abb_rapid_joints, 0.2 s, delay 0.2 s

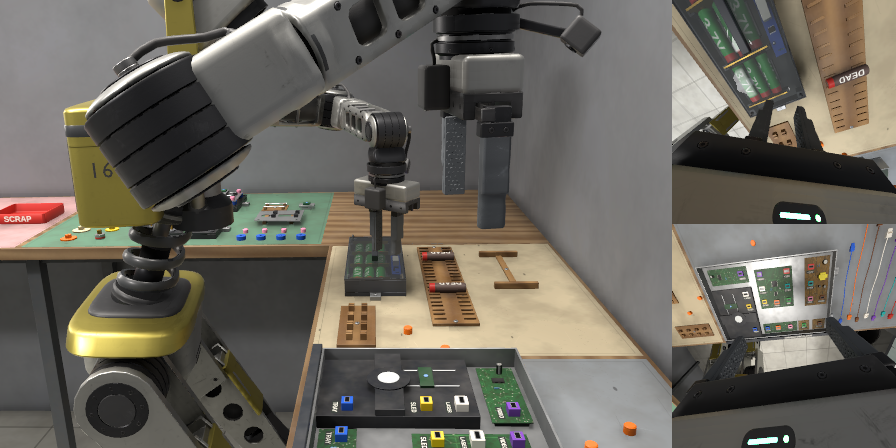R joints 141 81 -111 108 -72 115 -150, 330 -399 315, 0 0 -100, 0 -100 0, 110. L joints 81 48 -90 127 81 -89 125, 335 154 92, -1 1 -100, 73 -69 -1, 30. Torso joints 374. Base. Camera 177 -937 449, 6 96 -27, 100 -7 -3
T_ROB_R: MoveAbsJ [141.4,80.6,-111.4,108.5,-72.2,115.2,-149.7], vmax, fine, tool0;
T_ROB_R: g_MoveTo 110.0;
T_ROB_L: MoveAbsJ [80.7,48.0,-90.0,126.7,81.1,-88.7,125.5], vmax, fine, tool0;
T_ROB_L: g_MoveTo 30.2;
Set_torso [374.2];
Set_base [0.0,0.0,0.0];

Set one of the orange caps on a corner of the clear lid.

T_ROB_R: MoveAbsJ [141.4,80.7,-111.4,108.5,-72.2,115.1,-149.7], vmax, fine, tool0;
T_ROB_L: MoveAbsJ [81.5,26.3,-90.7,116.5,81.4,-89.7,104.1], vmax, fine, tool0;
Set_base [0.1,0.0,0.0];
